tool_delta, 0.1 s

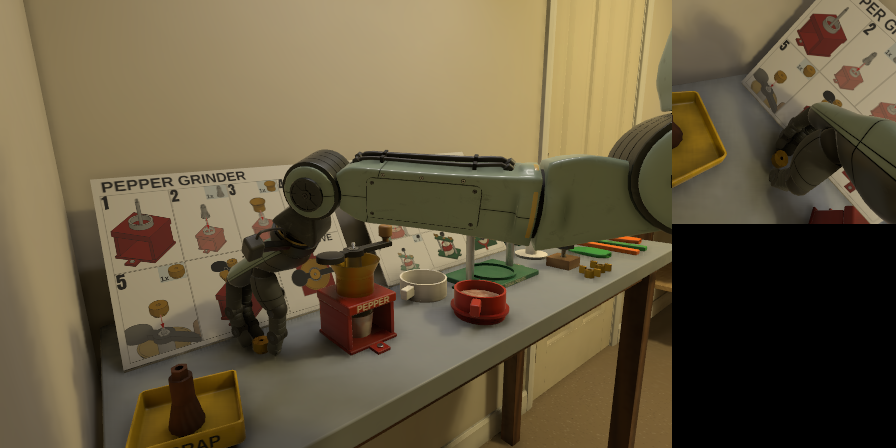R -126 270 504, 1 100 0, -76 1 66, 34, tips 20 29 149, 31 82 150, 8 81 150, -14 48 80. Camera 1152, -1 20 98, 100 5 0

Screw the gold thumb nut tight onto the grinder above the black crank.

R500500502500500500492t500504500i500495500m500494500r500500500
